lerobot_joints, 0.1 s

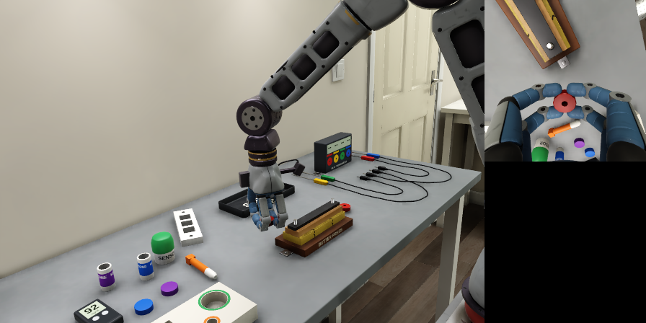R joints -23 18 115 0 48 -129, 734 179 79, 0 -1 -100, -88 48 0, 6, tips 19 -12 129, 18 10 128, -18 9 128, -18 -10 129. Torso joints 362. Base. Camera 189 740 483, 70 -64 -30, -69 -72 -7
{"j1.pos": -22.6, "j2.pos": 17.7, "j3.pos": 114.5, "j4.pos": -0.5, "j5.pos": 48.1, "j6.pos": -128.6, "grip.pos": 4, "thumb_x.pos": 18.7, "thumb_y.pos": -11.6, "thumb_z.pos": 128.6, "index_x.pos": 18.4, "index_y.pos": 10.0, "index_z.pos": 128.5, "middle_x.pos": -18.4, "middle_y.pos": 9.4, "middle_z.pos": 127.7, "ring_x.pos": -18.4, "ring_y.pos": -10.5, "ring_z.pos": 128.8, "t1.pos": 361.8, "forward.pos": 0.0, "left.pos": 0.0, "turn_left.pos": 0.0}

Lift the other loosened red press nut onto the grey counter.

{"j1.pos": -23.3, "j2.pos": 22.3, "j3.pos": 116.1, "j4.pos": 0.1, "j5.pos": 41.7, "j6.pos": -108.3, "grip.pos": 0, "thumb_x.pos": 18.7, "thumb_y.pos": -8.6, "thumb_z.pos": 127.6, "index_x.pos": 18.4, "index_y.pos": 5.1, "index_z.pos": 125.6, "middle_x.pos": -18.4, "middle_y.pos": 4.4, "middle_z.pos": 125.7, "ring_x.pos": -18.4, "ring_y.pos": -4.6, "ring_z.pos": 126.0, "t1.pos": 361.8, "forward.pos": 0.0, "left.pos": -0.2, "turn_left.pos": 0.0}
